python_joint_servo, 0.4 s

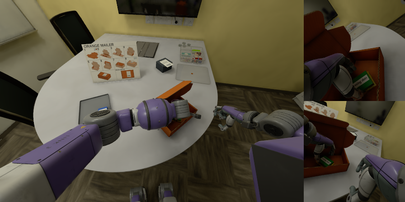R joints -37 65 31 125 53 -37 37, 339 -359 891, 2 24 -97, 99 -10 0, 29, tips 16 17 107, 16 77 107, 6 43 74, -10 40 66. L joints 71 -6 -88 75 16 -71 71, 447 -194 822, 0 0 -100, -95 30 0, 61, tips 16 -9 125, 24 -85 125, 6 -85 126, -10 -40 66. Torso joints 478. Base. Head -6 52. Camera 137 -8 1361, 61 -6 -79, -11 -99 0
right.servo_j([-0.649, 1.139, 0.539, 2.175, 0.924, -0.641, 0.639])
right.gripper.move(0.029)
right.move_thumb(0.016, 0.017, 0.107)
right.move_index(0.016, 0.077, 0.107)
right.move_middle(0.006, 0.043, 0.074)
right.move_ring(-0.010, 0.040, 0.066)
left.servo_j([1.240, -0.101, -1.534, 1.311, 0.282, -1.243, 1.245])
left.gripper.move(0.061)
left.move_thumb(0.016, -0.009, 0.125)
left.move_index(0.024, -0.085, 0.125)
left.move_middle(0.006, -0.085, 0.126)
left.move_ring(-0.010, -0.040, 0.066)
torso.move(0.478)
base.move(0.000, 0.000, 0.000)
head.move(-0.105, 0.908)

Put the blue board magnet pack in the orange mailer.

right.servo_j([-0.650, 1.139, 0.542, 2.177, 0.924, -0.642, 0.639])
right.move_thumb(0.016, 0.016, 0.107)
right.move_index(0.016, 0.078, 0.107)
right.move_ring(-0.010, 0.040, 0.067)
left.servo_j([1.235, 0.044, -1.538, 1.747, 0.260, -1.542, 1.346])
left.move_thumb(0.015, -0.009, 0.125)
left.move_ring(-0.010, -0.040, 0.065)
head.move(-0.105, 0.906)
